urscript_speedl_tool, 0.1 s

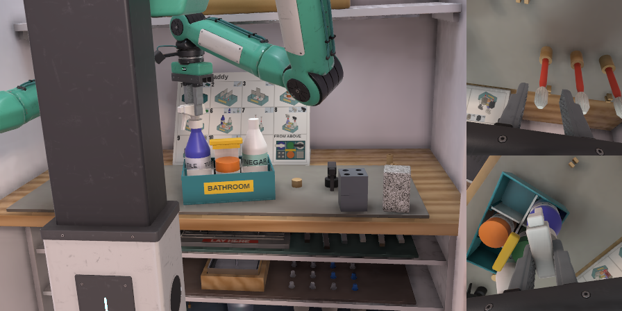R -111 265 1360, 0 100 0, -69 0 72, 21. L -331 343 1430, 9 90 42, -98 1 21, 40. Base. Camera 1287, -1 28 96, 100 5 0

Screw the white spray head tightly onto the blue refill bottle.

speedl(in_tool([0.002, -0.004, 0.001, -0.01, 0.01, 1.77]), a=5) # right
rq_move(254) # right
speedl(in_tool([0.000, 0.000, 0.000, 0.00, 0.00, 0.00]), a=5) # left
rq_move(163) # left
set_base([0.000, 0.000, 0.00])
